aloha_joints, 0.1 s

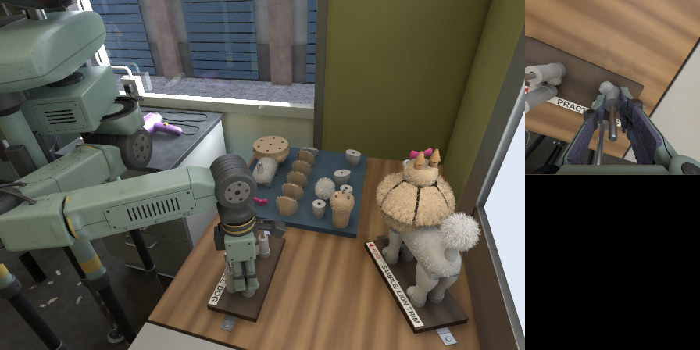R joints 108 101 -84 121 -78 90 13, 506 -300 68, 0 0 -100, -1 -100 0, 21. Torso joints 618. Base. Camera 538 -744 631, 3 82 -57, 99 -9 -7
[1.894, 1.763, -1.464, 2.107, -1.354, 1.566, 0.230, 0.17, 0.618, 0.000, 0.000, 0.000]

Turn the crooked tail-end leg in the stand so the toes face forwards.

[1.893, 1.756, -1.462, 2.108, -1.360, 1.571, 0.156, 0.15, 0.618, 0.000, 0.000, 0.000]
